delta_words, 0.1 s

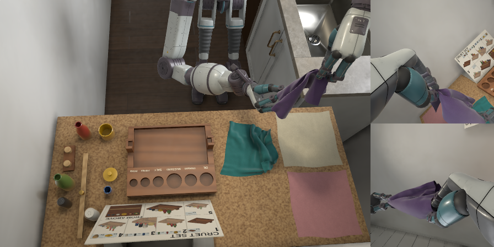R 372 859 497, 70 -70 -18, -24 1 -97, 0, tips 20 46 154, 30 62 155, 6 61 154. L 395 647 439, -5 98 -19, 27 20 94, 0, tips 22 -43 153, 31 -60 154, 6 -58 153. Base. Camera 1214, 3 91 41, 100 -3 0

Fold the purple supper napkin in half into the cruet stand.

Rt502514496i499491497m500498499 L right 0t501488497i499510496m500502499 B500500500
